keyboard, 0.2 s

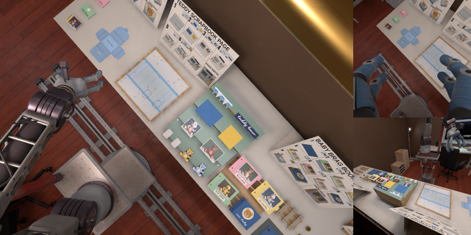R -348 714 192, -8 83 55, 100 10 -1, 103, tips 18 -60 147, 18 59 147, -18 59 147, -18 -59 147. Base. Camera 1192, -1 100 6, 100 1 0

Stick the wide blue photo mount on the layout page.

> d26 f15 s4 i1 q2 l6 x14 thumb 0 3 0 index 0 -7 0 middle 0 -7 0 ring 0 7 0
